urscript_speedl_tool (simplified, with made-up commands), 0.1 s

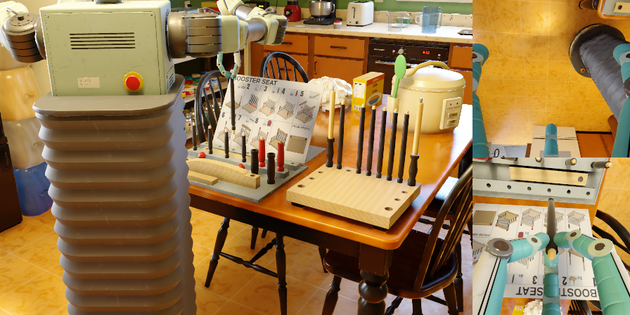R -23 397 1851, 1 100 1, -49 -1 87, 8, tips 0 -11 145, 10 6 145, -11 6 145. L -552 248 1762, 0 100 0, 100 0 -2, 142, tips 0 82 147, 71 -41 147, -71 -41 147. Base. Camera 712, -1 36 93, 100 2 0

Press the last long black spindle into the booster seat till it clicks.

right: speedl(in_tool([-0.144, -0.246, -0.008, -0.02, 0.00, 0.05]), a=5)
right: rq_move(231)
right: set_thumb([0.000, 0.000, 0.000])
right: set_index([0.000, 0.000, 0.000])
right: set_middle([0.000, 0.000, 0.000])
left: speedl(in_tool([0.000, 0.000, 0.000, 0.00, 0.00, 0.00]), a=5)
left: rq_move(0)
left: set_thumb([0.000, 0.000, 0.000])
left: set_index([0.000, 0.000, 0.000])
left: set_middle([0.000, 0.000, 0.000])
set_base([0.000, 0.000, 0.00])
